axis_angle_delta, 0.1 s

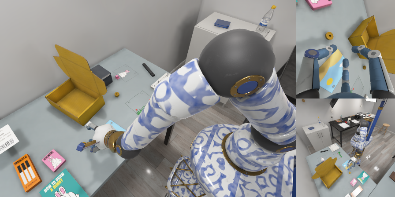R 582 245 79, 79 -1 -62, 29 -87 40, 42, tips 0 -34 147, 23 13 147, -23 13 147. Base. Camera 257 358 651, 33 -53 -78, -84 -55 2

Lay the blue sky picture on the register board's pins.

position: 0.0 0.0 0.0; gripper: 3.0; thumb: 0.0 0.8 0.0; index: -0.5 -0.3 -0.1; middle: 0.5 -0.3 -0.1
base: 0.0 0.0 0.0
